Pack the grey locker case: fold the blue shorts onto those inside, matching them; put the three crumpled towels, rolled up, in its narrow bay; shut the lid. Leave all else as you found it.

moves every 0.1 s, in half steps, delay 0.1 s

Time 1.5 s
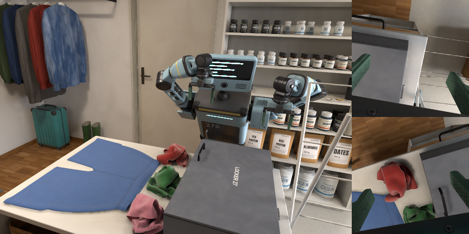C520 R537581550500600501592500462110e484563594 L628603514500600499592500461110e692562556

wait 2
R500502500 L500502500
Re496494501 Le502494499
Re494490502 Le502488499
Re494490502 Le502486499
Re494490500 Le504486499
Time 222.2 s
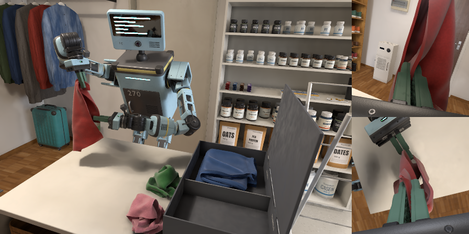C520 R394559518527595487466497406005e346538588 L402596514401489504503501600003e522617549

R491504497501502489500 L510498486495510485500
R489502497497506490500 L512496486493504479500
R489504497497506490500 L514496485492500475500
R489502497497508490500 L516490484491498473500
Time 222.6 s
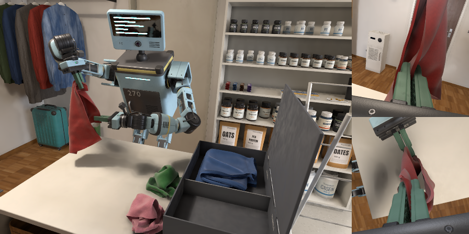C520 R391560517535593487465500406004e343541589 L404596512401500512512502599003e523610545

R488504496497508490500 L516488484491498473500
R488504496497508490500 L515484482489496474500
R488504496497508490500 L517482482489496474500
R488502496495508491500 L517480482491498473500
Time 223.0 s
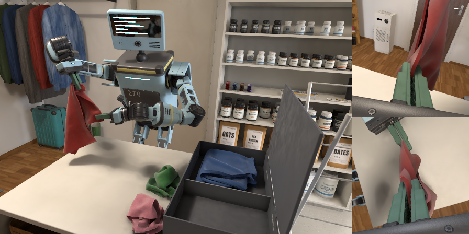C520 R389561516540590482459500409004e339544592 L407593508403520509511507599003e528596539

R488504496495508491500 L515478482491498473500
R488506496497510490500 L513478483492496475500
R487506494497510490500 L513480481492496475500
R489504493495508491500 L511480482490498476500
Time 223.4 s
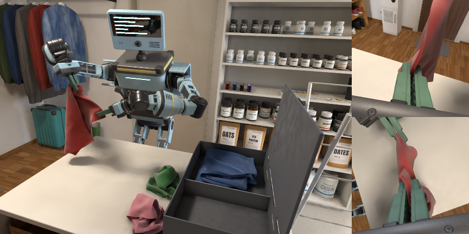C520 R386562515545586476454500411004e335546594 L411589504408539505510511599003e529583535

R491504490495508491500 L507482483490498476500
R490504489495508491500 L506484481490496476500
R489506487495508491500 L504484480489496478500
R489506485496510493500 L503484478487496479500
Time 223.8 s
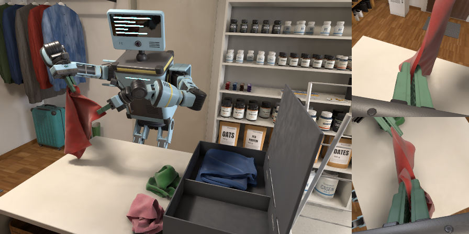C520 R384563513549582470449500414004e332549596 L412585499417556499510517598003e526572532

R488506483496512493500 L501484479487494481500
R487504479494510494500 L503484476487494481500
R486506477494510494500e494506506 L500484475487494481500
R488506477494510494500e495504504 L499486473487494481500
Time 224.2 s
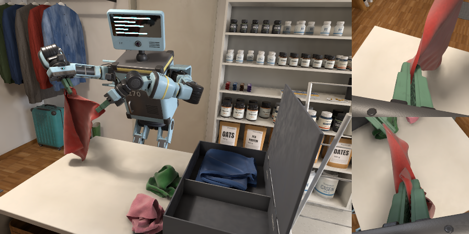C520 R382564509551578464442500418004e330552597 L413582494426567491510524597003e521564531

R488506477496510493500 L498486475488496483500
R486508477496508493500 L498486475488496483500
R486506475494508494500 L498484473488496483500
R486508475494510494500 L497484472488496483500
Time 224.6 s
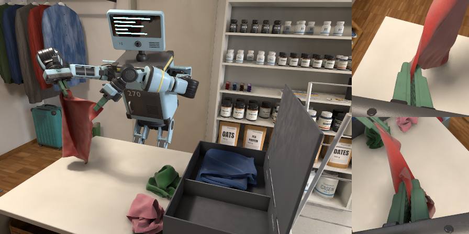C520 R379566504553573457437500422004e329554597 L413578489436575482510531595003e515557531

R487506473496510493500 L497486472489494485500
R487506473496508493500 L496486474489494485500
R490506476494508496500 L496486474491496484500
R493504485497506497500 L497490484
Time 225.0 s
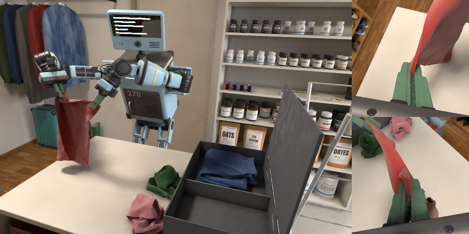C520 R376567498554569451433500426004e330556596 L412575483447580474511537592003e507551532

L499496496497498497500
L502500499
hold
hold
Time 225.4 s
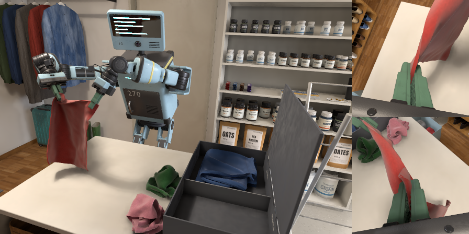C520 R376568496554567449431500428004e330557596 L411574481451582471511539591003e504549532

hold
hold
hold
hold
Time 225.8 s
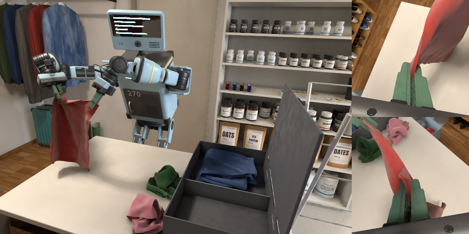C520 R376568496554567449431500428004e330557596 L411574481451582471511539591003e504549532

hold
hold
hold
hold
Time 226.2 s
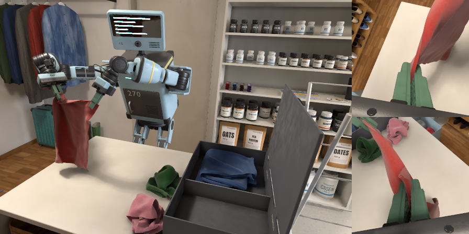C520 R376568496554567449431500428004e330557596 L411574481451582471511539591003e504549532

hold
hold
hold
hold
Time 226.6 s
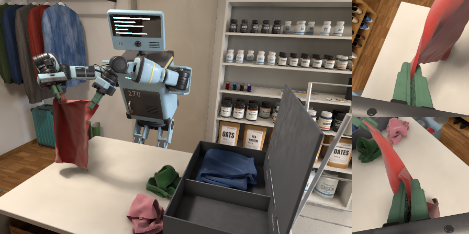C520 R376568496554567449431500428004e330557596 L411574481451582471511539591003e504549532

hold
hold
hold
hold
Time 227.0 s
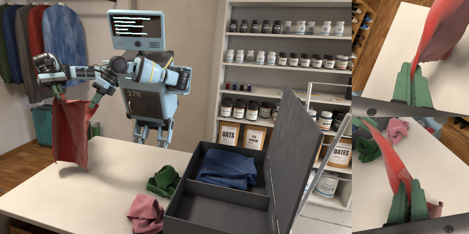C520 R376568496554567449431500428004e330557596 L411574481451582471511539591003e504549532

hold
hold
hold
hold
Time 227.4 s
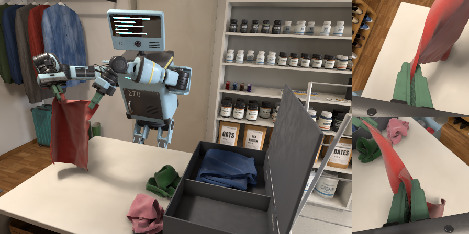C520 R376568496554567449431500428004e330557596 L411574481451582471511539591003e504549532

hold
hold
hold
hold
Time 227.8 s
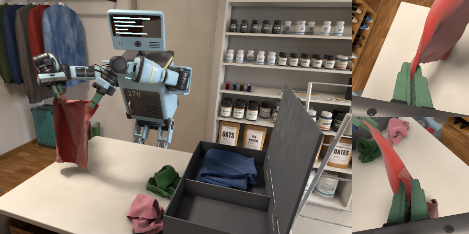C520 R376568496554567449431500428004e330557596 L411574481451582471511539591003e504549532

hold
hold
hold
hold
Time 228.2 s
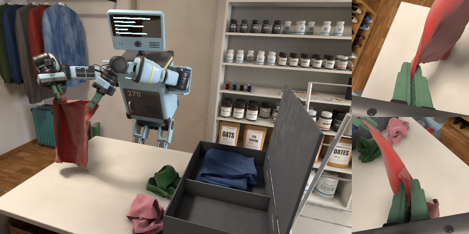C520 R376568496554567449431500428004e330557596 L411574481451582471511539591003e504549532

hold
hold
hold
hold
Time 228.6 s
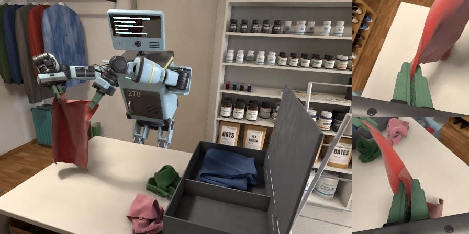C520 R376568496554567449431500428004e330557596 L411574481451582471511539591003e504549532

hold
hold
hold
hold
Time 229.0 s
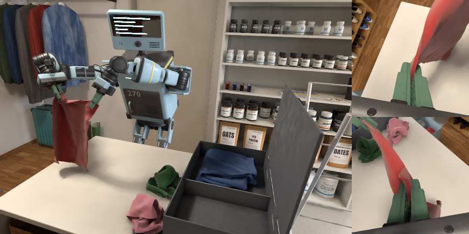C520 R376568496554567449431500428004e330557596 L411574481451582471511539591003e504549532

R498520494 L503518495
R496540489 L503534491
R496548489 L503542489500502500500
R498542492498500501500 L502536493
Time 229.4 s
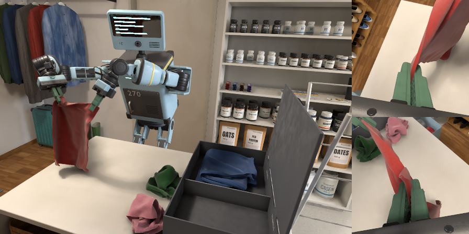C520 R375572495554567449431501428004e330559595 L412578480451582471511539591003e504551532

R499540498 L503534497
R501536502 L504534501
R504534513 L508532512
R509534527 L513534525
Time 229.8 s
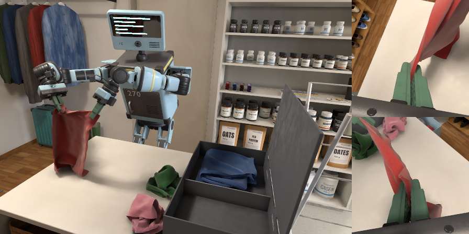C520 R375581494554567449431500428004e329564596 L412586479450582472512539591003e506555531

R512532538 L516530535
R516526543 L518526541
R517522545 L519522544
R517518547 L519520546
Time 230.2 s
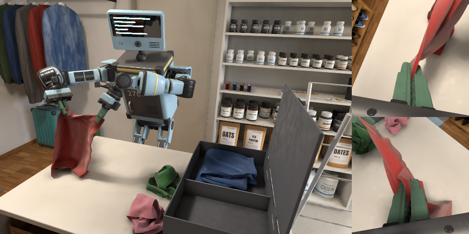C520 R378588501554567448431500428004e324568602 L415592486450582471512539591003e513559531

R519516551e476498535 L520516548
R519514553 L519516551
R517514553 L519516553
R518520555 L521520552
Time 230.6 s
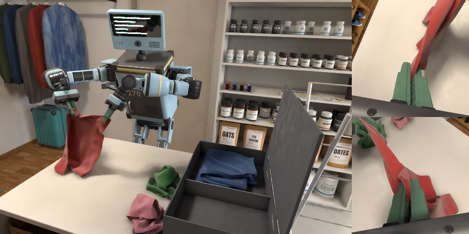C520 R382591511553567448431499428004e319568609 L419596496450582471512540591003e521560532

R519520551 L521518550
R518522549 L518522549
R517526547 L517530547
R515532546 L516534543502500499500
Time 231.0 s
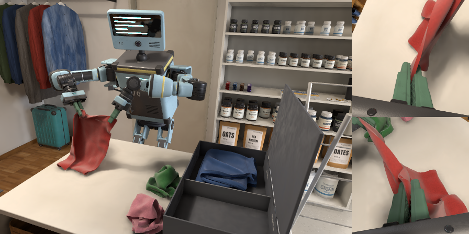C520 R386596522554567448431500428004e315570616 L423600508450582471512540591003e527562533

R514538544 L516538541e518510505
R514544542 L516544541
R515546539 L515546539
R515546539e492510521 L515548539
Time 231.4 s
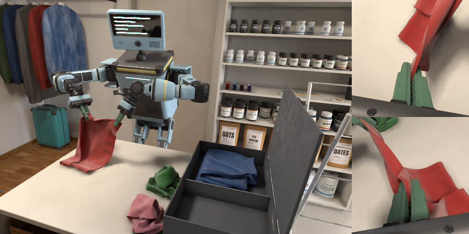C520 R390604532553567448431500428004e313573622 L427609517450582472512539591003e532565534

R513546540 L514548537
R512546538 L514548537499500498500
R512548538 L514548535
R512546536 L513546534
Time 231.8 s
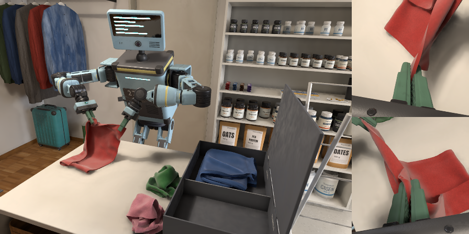C520 R393615540553567448431500428004e311576627 L430619526450582472512539591003e534571535

R511546534 L513546534
R511544532 L513546532e508524506
R511544532 L511546532e506522504
R510544530 L510546530
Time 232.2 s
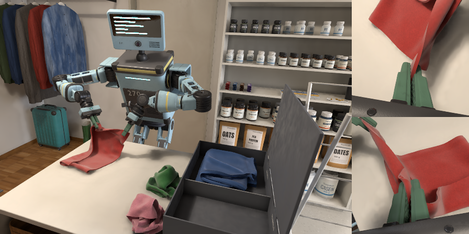C520 R395625548553567448431500428004e311581631 L433629533450582472512539591003e536577536

R510544530 L511544528
R509540529 L511542526
R509540529500500500500 L511542528
R509540527e500516513 L511542528
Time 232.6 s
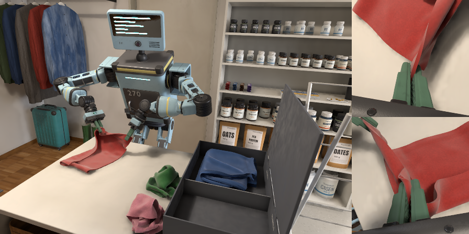C520 R398635554553567448431500428004e311586634 L435639539450582472512539591003e537583537

R509538527500496500500 L511538526
R509536527500492500500 L511536526
R507536527500488500500 L511536528
R509534529500484500500 L511536528
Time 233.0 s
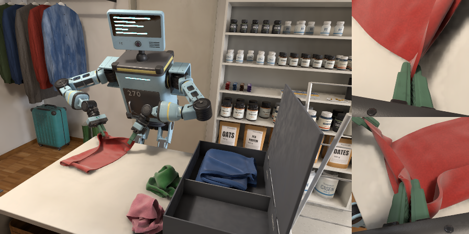C520 R400643560555567450433500426004e311589637 L437647545450582472512539591003e538590540

R509534529500484500500 L511534526e501520508
R509532527500484500500 L510532524
R509532527503482501500 L511532526
R508530525503484501500 L511530526
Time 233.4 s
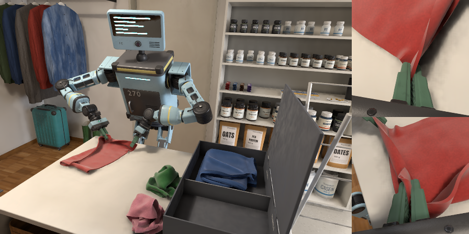C520 R402651566561566456442499419004e312590638 L439655551450582472512539591003e539595542

R505518515500490500500 L507520515
hold
L504506505
R499500503 L504506505503500497500
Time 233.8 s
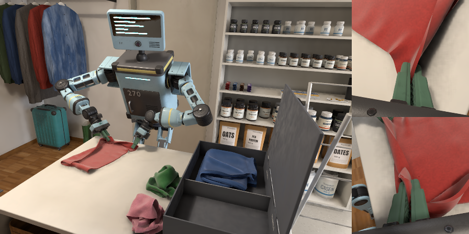C520 R403655569564567461448500415004e312590637 L440658554449581471511540591003e539599543

hold
R499498503501498502515
R490488508
R479476513500500500513
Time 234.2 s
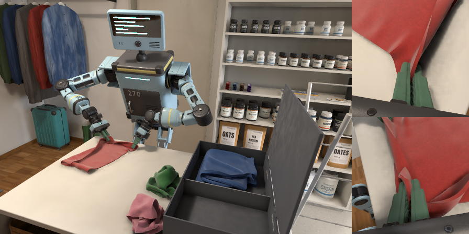C520 R403655570563567461448500414010e312590637 L440658555449581471512540591003e539599543

R476470516e485464526
R475468514
R480466511498498501500
R484466509499496503503
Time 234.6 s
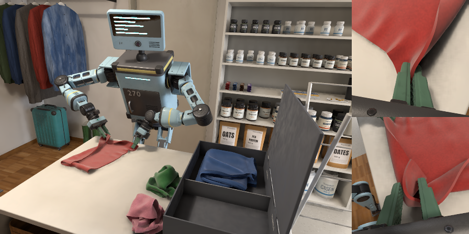C520 R398649573563567461448499414023e309584642 L440658555449581471512540591003e539599543

R487464506497492503500
R487464500496490506500
R488464496496490506500
R487464492496488506500
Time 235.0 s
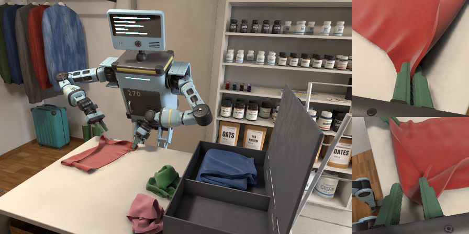C520 R395641574563568463453496412026e307578647 L440658555449581471512540591003e539599543

R485462486494488506500
R481460481494488506500
R480460477494488506500
R481460473494488506503
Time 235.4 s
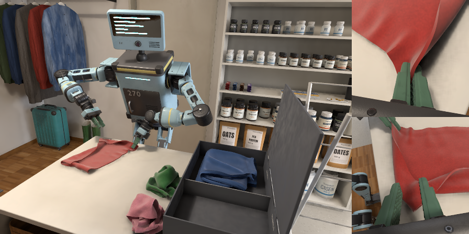C520 R391633571564569466461490408026e307575647 L440658555449581471512540591003e539599543

R481464468494488506500
R480464464494488506500
R479464463494490506500
R481464460494490506500e502482474
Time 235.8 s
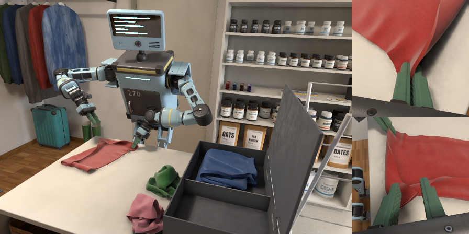C520 R387624565563570468470484406029e307572645 L440658555449581471512540591003e539599543

R480466458496490506500
R480468458496490506500
R479470456496490506500
R479472456496492506500
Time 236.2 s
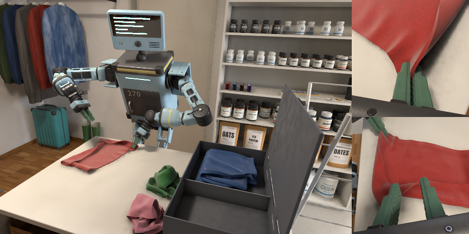C520 R382616556563572470478479405029e308569639 L440658555449581471512540591003e539599543

R481472456496492506500
R482476458496492506500
R489486472
hold
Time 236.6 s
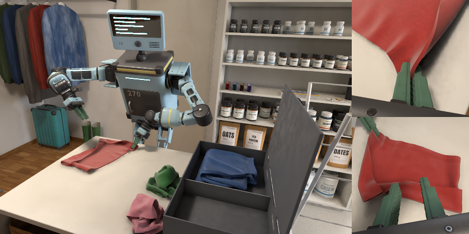C520 R378610546562573472486475404029e309568632 L440658555449581471512540591003e539599543

R500498500
hold
R498500501499500498500 L501504502
R490502509504500492500 L498492501
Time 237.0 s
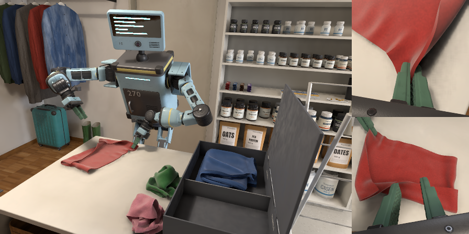C520 R377610545562574472486475404029e309568631 L440658555449581471512540591003e539599543

R480502521508502487500 L496478499
R475502527507502483500 L493466498
R475502527509502482500 L494462496
R476502525509500482500 L494460494e498470486
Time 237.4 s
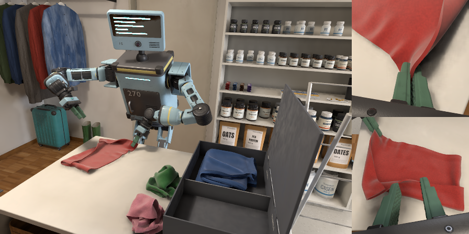C520 R374610549568569474483480404029e308569636 L440654554450582472512539591003e538597542

R478502524508500480500 L495462491
R480504523510502480500 L495460491
R484504522510502480500 L493458492
R488500521510502480500 L492456490
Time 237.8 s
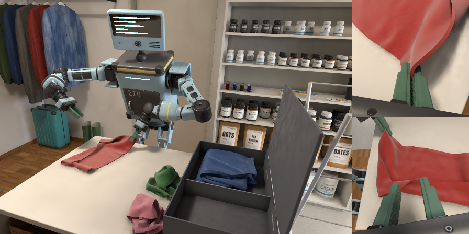C520 R369610554577560478480489403029e307572642 L439645553450582472512539591003e537591540

R494500519510502480500 L494456489501502502500
R499502515506502481500 L494454489506502506500
R504502513501502483500 L494452489512502511500
R506500511499502484500 L493450485515504514500e531462505
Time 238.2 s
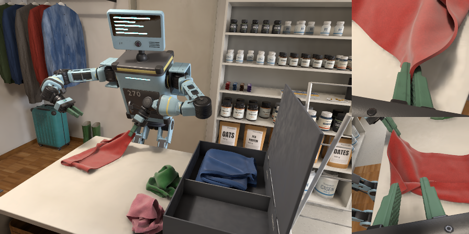C520 R367610558585549480478499403029e307574646 L437636550448582474512537592003e538585538

R506500513496502482500 L494448483518506515500
R504500511494504483500 L496444480520506517500
R504502511494504483500 L496444480521504518500
R506500511496504482500 L496442476519504519500
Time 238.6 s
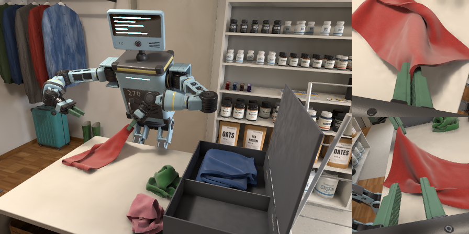C520 R368610561590537477475499403029e307575650 L436624547439578486512526596003e545578540

R506500511496504482500 L498442475518504517500
R503500510494504483500 L498440475521504518500
R503500510494502483500 L497440478521504518500e520480510
R505500509496502482500 L498440480521506518500
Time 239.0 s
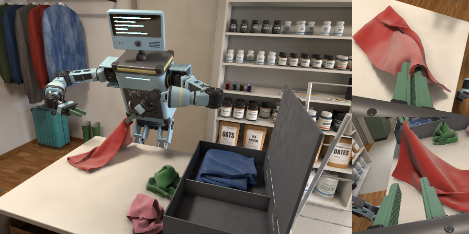C520 R369610563593524473472499404029e307577653 L435612542429570499512514598003e552573543

R504500507496504482500 L496440482518506517500
R504500507495504485500 L496444487518504515500
R502500508495504485500 L494444489514502512500
R502500506496504487500 L495446491508502506500
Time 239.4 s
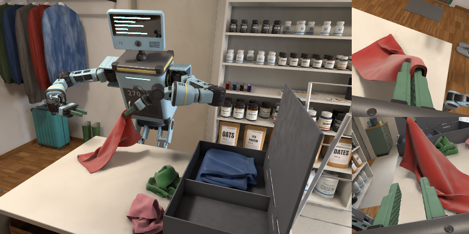C520 R370610565595511470470499405029e307579655 L435599538421560511515502599003e554571544

R503500503496504489500 L495448491
R505500503497504490500 L495450491
R506500504497502490500 L495450491
R506500504497502490500 L496452493e489476493
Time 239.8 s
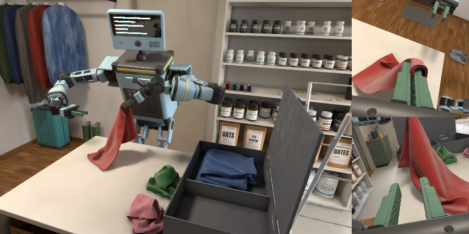C520 R371610566594502467467499406029e308581656 L434587535420558513516499599003e553568543

R505500503497504490500 L496452493e492474494
R505500503498504492500 L496454495
R504500501498504492500 L498454494
R506500500497504490500 L498456494
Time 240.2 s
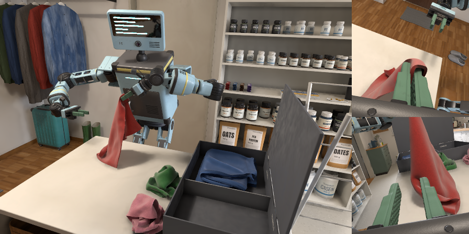C520 R372610566593495464464500407029e308582657 L433577534420558513515499599003e550563541

R506500500497502490500 L498456494
R504500501498502492500 L497458497
R504500501498504494500 L499460496
R504500501499502496500 L499476498
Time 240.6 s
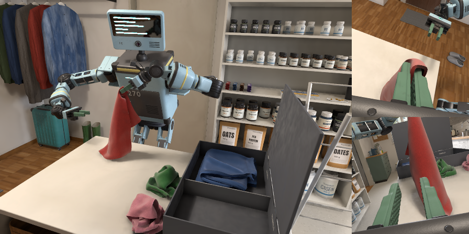C520 R373610566592488462462500407029e308584656 L432567533420558513515499599003e548559540

hold
L500500500
hold
hold
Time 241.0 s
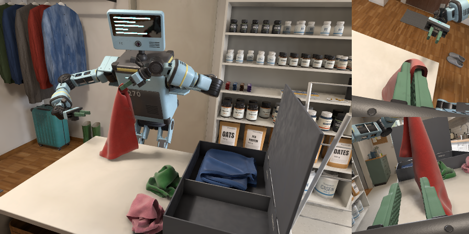C520 R373610566591486462461500408029e308584657 L432564532420558513515499599003e547558540

hold
hold
hold
hold
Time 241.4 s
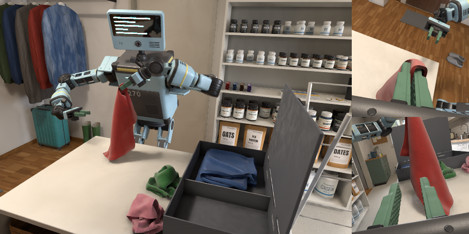C520 R373610566591486462461500408029e308584657 L432564532420558513515499599003e547558540

hold
hold
hold
hold
